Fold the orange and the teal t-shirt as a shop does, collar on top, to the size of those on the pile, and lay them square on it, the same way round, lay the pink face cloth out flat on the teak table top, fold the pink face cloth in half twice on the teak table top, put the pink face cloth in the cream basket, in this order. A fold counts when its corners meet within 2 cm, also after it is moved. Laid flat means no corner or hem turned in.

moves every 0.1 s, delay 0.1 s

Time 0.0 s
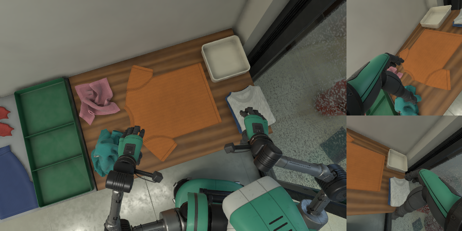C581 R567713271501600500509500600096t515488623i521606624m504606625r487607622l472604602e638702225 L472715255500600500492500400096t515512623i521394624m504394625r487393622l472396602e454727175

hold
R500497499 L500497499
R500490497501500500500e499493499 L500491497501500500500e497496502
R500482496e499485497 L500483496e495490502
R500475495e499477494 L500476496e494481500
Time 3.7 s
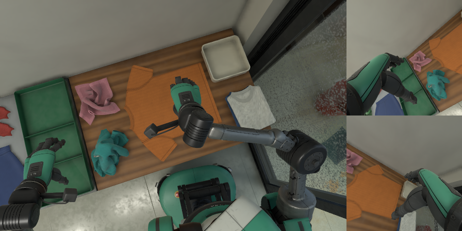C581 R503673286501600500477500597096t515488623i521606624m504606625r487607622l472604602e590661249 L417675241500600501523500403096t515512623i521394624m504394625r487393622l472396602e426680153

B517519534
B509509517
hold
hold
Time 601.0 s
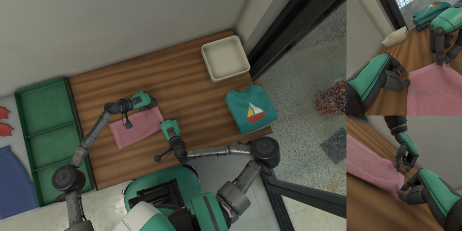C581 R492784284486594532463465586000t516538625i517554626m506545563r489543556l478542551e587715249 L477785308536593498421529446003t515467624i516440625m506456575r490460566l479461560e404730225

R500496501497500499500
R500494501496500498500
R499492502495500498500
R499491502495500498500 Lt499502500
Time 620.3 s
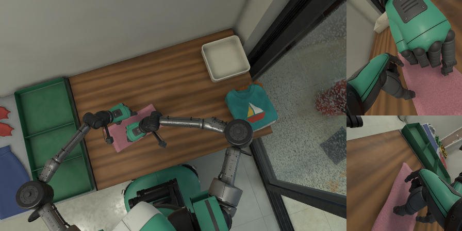C581 R460781273493599515413501451053t515501624i515593626m506543574r490541566l479539559e561707266 L447782293501600501413502451053t515500625i515406626m506456574r490460566l479461560e381716213

R501508500 L500507499
R501507500 L500507499
R500506500 L500506500
R500505499 L500504500t500497500i500504500m500500499r500500499l500500499
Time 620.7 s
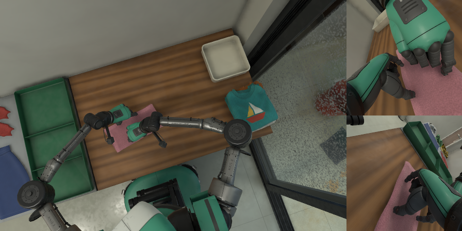C581 R460784273493599515413501451053t515501624i515593626m506543574r490541566l479539559e561708266 L447785293501600501413502451053t515500625i515406626m506456574r490460566l479461560e382718213

L500502500t500491501i500509501m500500497r500500497l500500497
Lt500485501i501515501
R500500500 Lt500488500i500510500m500500497r500500497l501500497
Lt500495500i500503500m500500497r500500497l501499497
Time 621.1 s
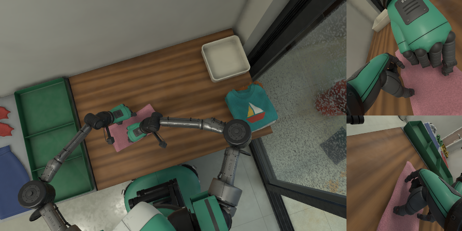C581 R460785273492599515413501451053t515501624i515593626m506543574r490541566l479539559e561709266 L447785293501600501413502451040t515492625i515417627m506456572r490460564l478461557e382718213

Ri501501500 Lt500497499i500501499m500500497r500500497
Lt500497499i500502499m500500497r500500497l500500498
Lt500498499i500501499m500500497r500499498l500500499
Lt500497500i500502500m500500499r500499500
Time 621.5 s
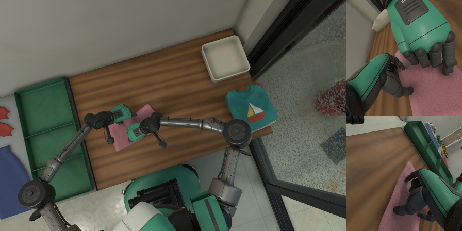C581 R460785273492599515413501451053t515501624i515593626m506543574r490541566l479539559e561709266 L447785293501600501413502451035t515488624i515420625m506456567r490460560l479460554e382718213

Lt500497500i500503500m500500501l500500501
Li500502500m500500503r500500502l500500502
Lm500500503r500500502
Lr500500502l501500502
R500501500500499501500 Lm500500502r500500502
Ll500501502
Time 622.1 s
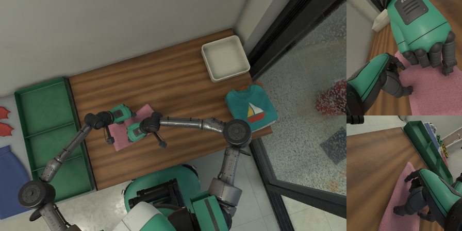C581 R460785273492599515413501451053t515501624i515593626m506543574r490541566l479539559e561709266 L447785293501600501413502451033t515487624i515421625m506456570r490459562l479460556e382718213

Ri500501499
Lm500500501r500500501
hold
Rt499499501
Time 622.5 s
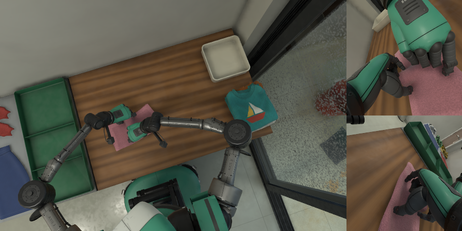C581 R460785273491598515413500451053t515501624i515594625m506543574r490541566l479539559e561709266 L447785293501600501413502451033t515487624i515421625m506456572r490459564l478461558e382718213

hold
Rt500504501i500494501 Lt500497500i500503500m500500501
Rt500503500i500492501 Lt500492499i500507499m500500499
Rt500502499 Lt501487499i501512499m500500497r499500497l501499498
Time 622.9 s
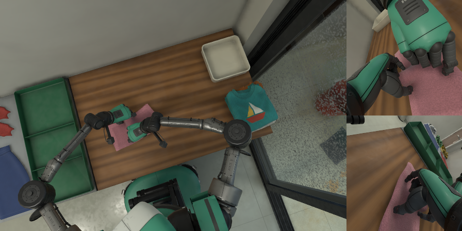C581 R460785273492598515413500451051t515502625i515591625m506543574r490541566l479539559e561709266 L447785293501600501413502451032t515486624i515422625m506456573r490459564l478461558e382718213

Rt500501499i500495500 Lt501485498i501514498
Rt500503500i500496500 L500501500t501487498i501512498m500500497r500500497l501499497
Rt501505500i500495500 Lt501489498i501510498m500500497r500500497
Rt501505500i500495500 Lt501491499i501508499m500500497l500500498
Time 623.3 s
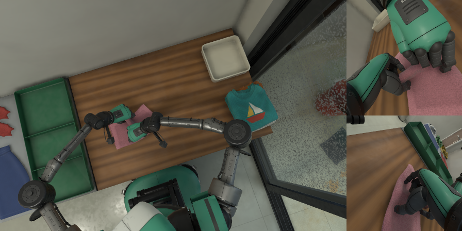C581 R460785273491598515413500450045t514504624i515585625m506543574r490541566l479539559e561709266 L447786293501600501413502451009t516471623i516436623m506456569r490459561l479460555e382718213

Rt501504500i500495500 Lt500493499i500507499m500500497r500499497l500500498
Rt501505500i501495500 Lt500493499i500507499m500500497l500500498
Ri501495500 Lt500492498i500508498r500499498l500499498
Rt501504500i501495500 Lt500492498i501508498m500499498r500499498l500499498
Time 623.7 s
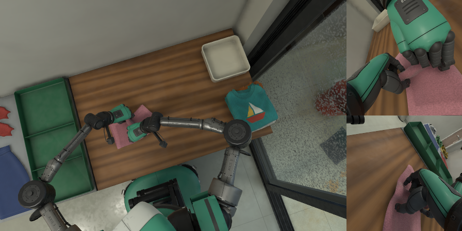C581 R460785273491598515413500450037t514510624i515580625m506543574r490541566l479539559e561709266 L447786293501600501413502451003t516466623i516440624m506456565r490459558l479460553e382718213

Rt501504500i500495500 Lt500492498i501509498
Rt501504500i500495500 Lt500492498m500499499r500499499l500499499
Rt501504500i500495500 Lt500491498i501509497
Rt501505500i500495500 Li502510497
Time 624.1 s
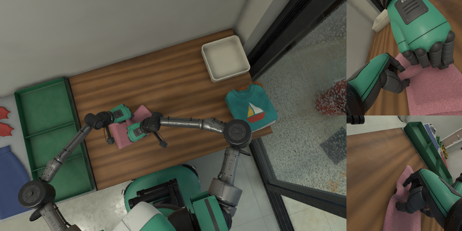C581 R460785273491598515413500450031t514513624i515575625m506543574r490541566l479539559e561709266 L447786293501600501413502451002t516465623i516441624m506455563r490458556l478458551e382718213

Ri500495500
Rt500505500i500494500 Lt501490497i502511497
Rt500504500i500494500
Rt500505500i500494500
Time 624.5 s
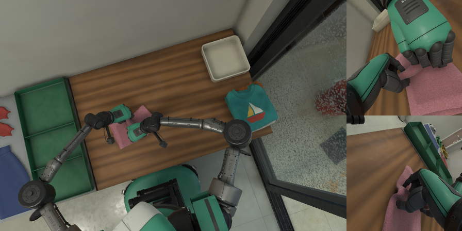C581 R460785273491598515413500450024t515518624i515570626m506543574r490541566l479539559e561709266 L447786293501600501413502451001t516464623i516441625m506455563r490457556l478458551e382718213

Rt500505500i500493500 Li501511496
Rt500505500i500493500 Lt500489497
Rt500505500i501493499
Rt500505500i501492499 Li502511496
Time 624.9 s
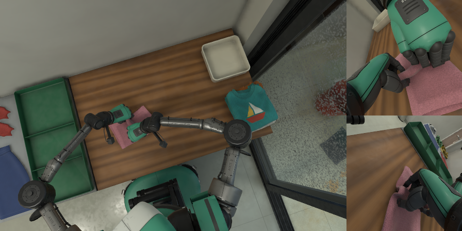C581 R460785273491598515413500451016t514522624i515564626m506543574r490541566l479539559e561709266 L447786293501600501413502451001t516464623i516441625m506455563r490457556l478458551e382718213

Rt501505500i501493500 Li502512496
Rt501505500
Rt501506500i501493500
Rt500506500i501492499
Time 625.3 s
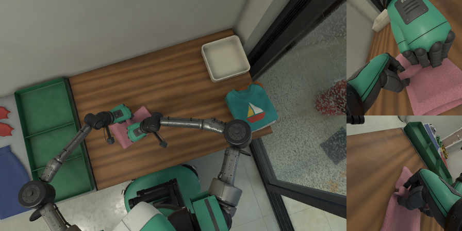C581 R460785273491598515413500451009t515527625i516558627m506543574r490541566l479539559e561709266 L447786293501600501413502451001t516464623i516441625m506455563r490457556l478458551e382718213

Rt500507500i501490498
Rt500508499i501493498
Rt500506499i501492498
Rt501512497i502487496m500500499r500500498l500500499
Rt501517495i503481493m500500497r500500497l501500497
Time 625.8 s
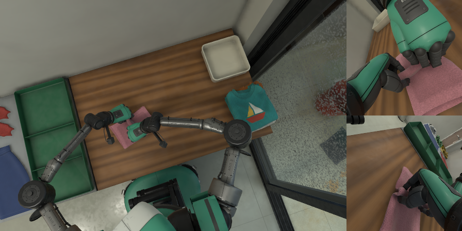C581 R460785273491598515413500451005t515529625i516555627m506543574r490541566l479539559e561709266 L447786293501600501413502451001t516464623i516441625m506455563r490457556l478458551e382718213

Rt502518494i504480492
Rm500500497r500500497l501501497
Rm500500497r500500497l501501497
Rm500500497
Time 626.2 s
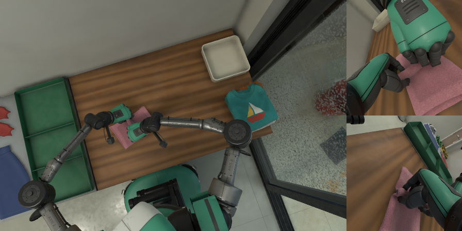C581 R460785273491598515413500451003t515530625i516552626m506543570r490541562l479539556e561709266 L447786293501600501413502451001t516464623i516441625m506455563r490457556l478458551e382718213

Rm500500497r500500497l500500498
Rm500500497l500500498
Ri503483493m500500497r500501497l500500498
Rm500500497r500501497l500501498
hold
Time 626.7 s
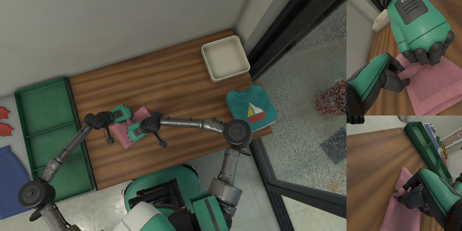C581 R460785273491598515413500451003t515530625i517552626m506544566r490541559l479540553e561709266 L447786293501600501413502451001t516464623i516441625m506455563r490457556l478458551e382718213

R500501499499500500500m500501498r500501498
Rl500501499
Rm500501499r500501499
Rr499501499
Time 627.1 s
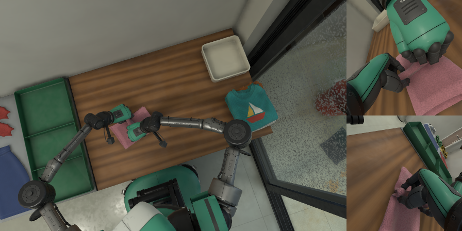C581 R460785273491599515413500451003t516530625i521552626m506544563r490542556l478541551e561710266 L447786293501600501413502451001t516464623i516441625m506455563r490457556l478458551e382718213

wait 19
R501500499t500513497i498487495m500500501r500500501l500500501 Lt500493498i501508498m500500501
Rt499496500i496505500m500499505r500499504l501498502 L500500500t499510502i499491502m500502503r500501502l500501501
R501499499t499476501i497532502m500501507r501498509l501498505 Lt499530502i499472502m500502507r500502507l500501504
R501500500t500470500i496537500m500499509r500499506l501498507 Lt500535501i499466500m500501510r500502509l501502505
Rt500470498i496541496m500499507 Lt500533498i500469497
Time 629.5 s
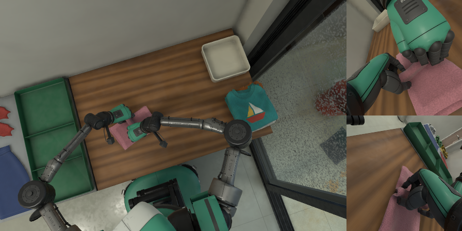C581 R460785273491599514413500451024t515518626i518569628m506545569r490541562l479539554e561709265 L447785293501600501413502451025t515480626i515424627m506457568r490459561l478459553e382718213

Rt501479496i497529493r500500502 Lt500523496i501480496m500499505r500500504
Rt501492498i499513497r500499503l500500502 Lt500515496i501488497l500500502
Rt500508501i500491502m500500499r500499501l500500501 Li500499500
Rt500515502i501482503m500500497r500500497l501500497 Lt500504499i500506502l500500502
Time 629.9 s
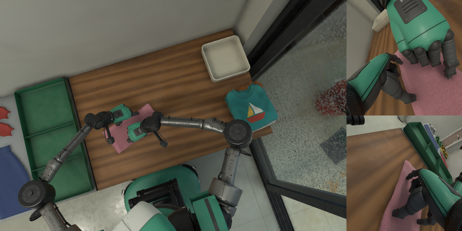C581 R460785273491599514413500451064t516494623i514602623m506543574r490540565l479539559e561710265 L447786293501600501413502451066t515508622i515398623m506457574r490460566l479460557e382718213

Rt500511501i501487502r500500497l501500497 Lt500500501i500508502l500500502
Rm500500497r500500497 Lt500497501
Rt500503500i500497500m500500497r500501497l500501498 Lt500490503i500507501m500500499
Ri500498500r500501498 Lt500483503i500511501m500500497r500500497l501500498
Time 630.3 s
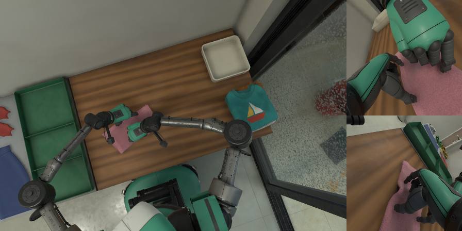C581 R460785273491599514413500451044t515507625i515587626m506543571r490540562l479539556e561710265 L447786293501600501413502451063t515509623i515405625m506457575r490460566l478460559e382718213

Rt500501500r500501500l500501500 Lt500480502i500515501
Rt500501500m500500501l500500501 Lt500487501i500509501m500500497r500500497l501500497
Rr500500502l500500502 Lt500493500i500504500m500500497r500500497l500500498
Rm500500502 Lm500500497l500500498
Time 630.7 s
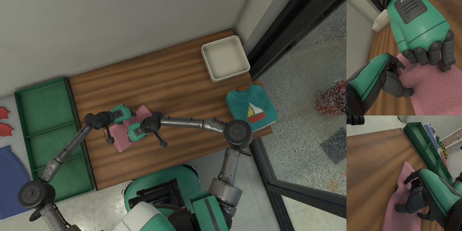C581 R460785273491599514413500451042t515508625i515586626m506543569r490541561l479540556e561709265 L447785293501600501413502451039t515492625i515418626m506456571r490460563l479460556e382718213

Rm500500502r500499502 Lt500499499i500500499m500500497r500500497l500500498
Rl501499501 Lr499499498l500499498
Lt500498500i500501500r499499499l500499500
Rt500499500m500500501r500500501 Lt500497500i500502500m500500501r500499501l500500501
Lm500500502r500500502l500501502
Rl500500501 Lt500498500i500501500m500500503r500500502l501501502
Li500501500r500500502l501501502
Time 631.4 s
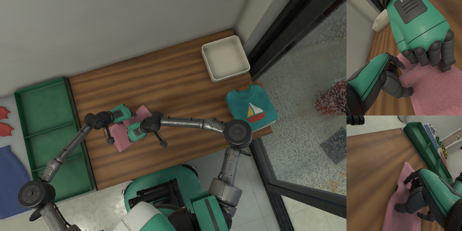C581 R460785273491599514413500451042t515508625i515586626m506543572r490540564l479539558e561710265 L447785293501600501413502451038t515490624i515418626m506456569r490459561l478460555e382718213

Lm500500502r500500502
Ll500500501
Lm500500501l500500501
Lm500500501r500500501
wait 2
R500496500 L500496500
R500491500e500493500 L500492500
